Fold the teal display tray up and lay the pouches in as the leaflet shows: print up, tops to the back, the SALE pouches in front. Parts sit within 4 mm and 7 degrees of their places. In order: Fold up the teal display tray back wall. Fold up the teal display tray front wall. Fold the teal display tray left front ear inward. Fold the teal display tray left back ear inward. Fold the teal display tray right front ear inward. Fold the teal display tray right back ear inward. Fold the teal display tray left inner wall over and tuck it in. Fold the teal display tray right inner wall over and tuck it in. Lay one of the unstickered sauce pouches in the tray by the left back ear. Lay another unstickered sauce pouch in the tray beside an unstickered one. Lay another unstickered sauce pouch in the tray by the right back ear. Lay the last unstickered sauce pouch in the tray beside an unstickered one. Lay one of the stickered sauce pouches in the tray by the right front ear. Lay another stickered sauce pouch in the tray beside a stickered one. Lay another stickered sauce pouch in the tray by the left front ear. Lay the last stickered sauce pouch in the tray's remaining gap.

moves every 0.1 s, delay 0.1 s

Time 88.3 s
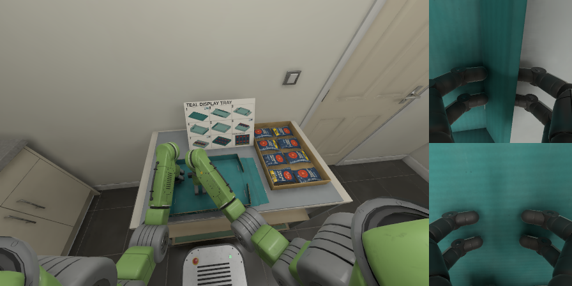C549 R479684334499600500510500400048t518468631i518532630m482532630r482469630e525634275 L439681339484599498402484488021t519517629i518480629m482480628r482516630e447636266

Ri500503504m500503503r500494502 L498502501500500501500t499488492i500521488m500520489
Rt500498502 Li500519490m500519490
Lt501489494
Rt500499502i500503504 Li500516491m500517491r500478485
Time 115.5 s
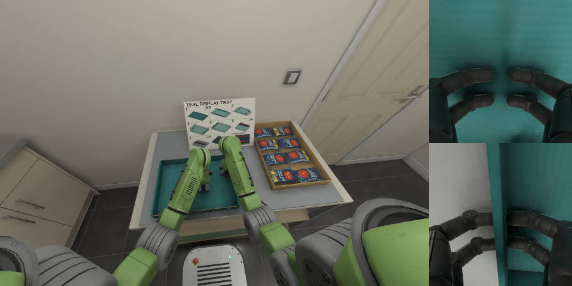C549 R521681350510599501401510492007t519491625i518514626m482514629r482492627e536637278 L482685335500600501490499599016t519516628i518484627m482484627r482516628e455631263

R497496500500499509500
R497495500500499508500
R497495500500499506500t499502499m500493495r500517487
R497496500
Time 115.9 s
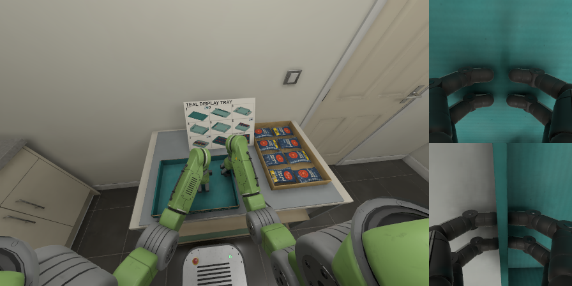C549 R521681350499600500400499491006t519491625i518513627m482514630r482492627e538638277 L482685335500600501490499599016t519516628i518484627m482484627r482516628e455631263

R497496500500499499500
R497496500500499496500t500502499
R497497500501499493500
R497498500502499491500
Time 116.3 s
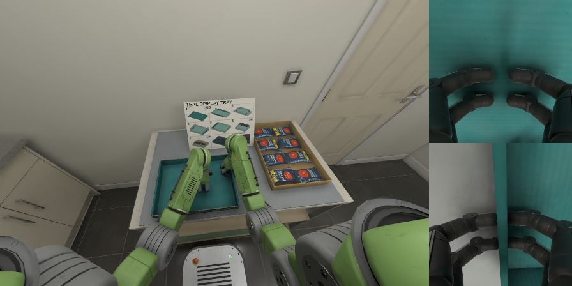C549 R521681350502600499400502491006t518491625i518513627m482514629r482492627e538637277 L482685335500600501490499599016t519516628i518484627m482484627r482516628e455631263

R497499500501499489500i500488492m500493496
R497499500501499489500
R498500500501499491500r500518486
R498500500501499494500i500489493
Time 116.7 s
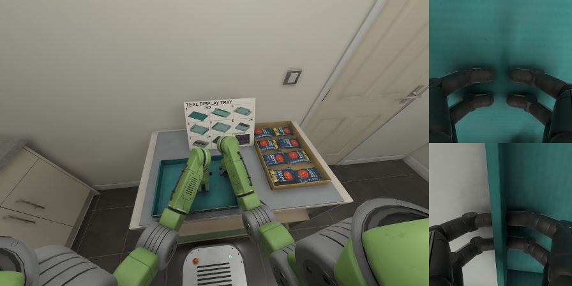C549 R521681350516599501402516491007t518490625i518513626m482513629r482492627e535637278 L482685335500600501490499599016t519516628i518484627m482484627r482516628e455631264

R498500500501499496500
Rm500494497
hold
Rr500518485
hold
R498501500500500500500
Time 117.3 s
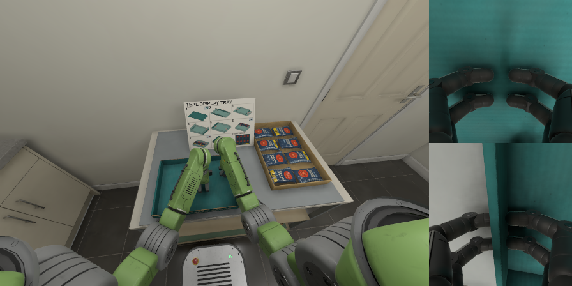C549 R521681350520598502402521491007t518490626i518513626m482514628r482492627e534636278 L482685335500600501490499599016t519516628i518484627m482484627r482516628e455631264

R498502500500500501500t500504497m500494498
R498503500499499501500
R498505500499499502500
R498506500499499502500i500489494
